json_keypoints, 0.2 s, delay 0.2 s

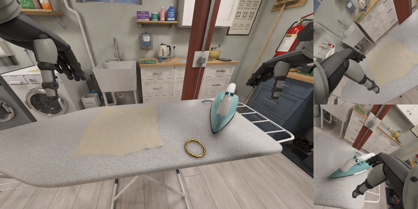R 600 -367 1073, 0 10 -99, 97 -24 -2, 81, tips 13 -10 103, 18 89 104, 3 90 105, -11 90 102, -24 88 86. L 581 136 1122, 0 0 -100, -100 0 0, 81, tips 13 10 103, 18 -89 104, 3 -90 105, -11 -90 102, -24 -88 86. Camera 355 -13 1200, 84 -12 -53, -14 -99 0
{"right": {"points": [599.9, -379.4, 1192.0, 551.4, -354.8, 1073.8, 649.0, -379.1, 1071.6], "thumb": [12.5, -10.4, 103.3], "index": [17.8, 89.0, 104.3], "middle": [3.3, 89.6, 105.3], "ring": [-10.6, 89.9, 102.2], "little": [-23.7, 87.8, 85.8]}, "left": {"points": [581.4, 136.1, 1241.9, 531.0, 136.0, 1121.9, 631.6, 136.1, 1121.9], "thumb": [12.6, 10.3, 103.3], "index": [17.7, -89.0, 104.3], "middle": [3.4, -89.5, 105.3], "ring": [-10.5, -90.1, 102.1], "little": [-23.6, -87.9, 85.7]}}

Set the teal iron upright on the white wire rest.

{"right": {"points": [638.4, -373.4, 1192.6, 590.5, -352.3, 1073.5, 686.2, -383.2, 1071.9]}, "left": {"points": [582.0, 136.3, 1241.9, 531.6, 136.2, 1122.0, 632.2, 136.2, 1121.9]}}
